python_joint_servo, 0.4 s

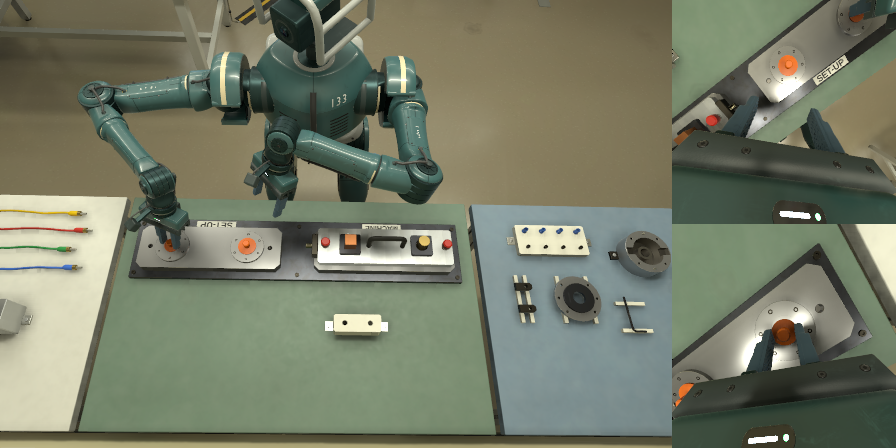R joints 78 85 -76 127 -107 84 65, 396 -376 70, 30 -12 -95, -39 -92 0, 29. L joints 101 4 -74 106 -91 91 54, 342 -108 201, 23 -25 -94, -75 -66 0, 69. Torso joints 336. Base. Camera 826 33 1099, -43 3 -90, 0 100 3
right.servo_j([1.360, 1.479, -1.331, 2.215, -1.867, 1.464, 1.142])
right.gripper.move(0.029)
left.servo_j([1.770, 0.070, -1.299, 1.851, -1.584, 1.588, 0.950])
left.gripper.move(0.069)
torso.move(0.336)
base.move(0.000, 0.000, 0.000)

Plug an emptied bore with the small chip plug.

right.servo_j([1.394, 1.478, -1.293, 2.215, -1.820, 1.518, 1.129])
right.gripper.move(0.069)
